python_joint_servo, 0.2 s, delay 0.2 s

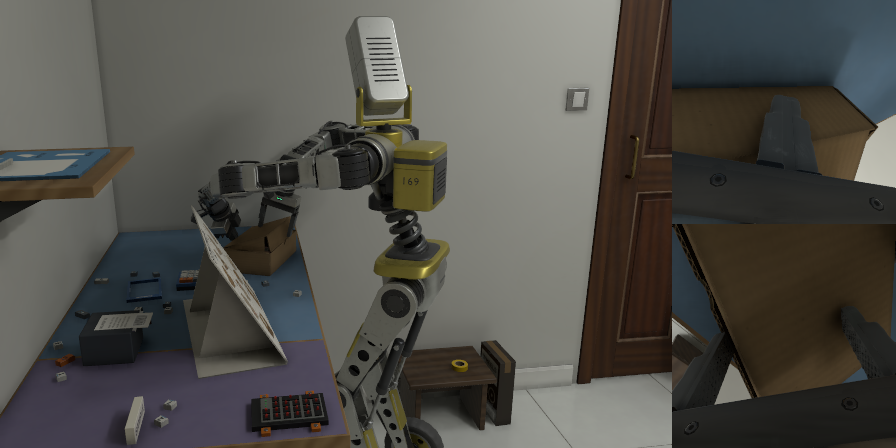R joints 88 22 -101 111 69 -78 -6, 409 -28 101, 25 4 -97, 96 13 25, 88. L joints 83 18 -107 63 122 -53 41, 530 14 54, -5 -51 -86, 18 -85 49, 0. Torso joints 415. Base. Camera -524 1630 685, 38 -88 -29, -92 -40 -1
right.servo_j([1.538, 0.392, -1.761, 1.935, 1.209, -1.359, -0.098])
right.gripper.move(0.088)
left.servo_j([1.454, 0.322, -1.863, 1.104, 2.133, -0.934, 0.712])
left.gripper.move(0.000)
torso.move(0.415)
base.move(0.000, 0.000, 0.000)

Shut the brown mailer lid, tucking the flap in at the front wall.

right.servo_j([1.499, 0.367, -1.726, 1.806, 1.424, -1.401, -0.244])
right.gripper.move(0.105)
left.servo_j([1.453, 0.321, -1.862, 1.102, 2.135, -0.937, 0.710])
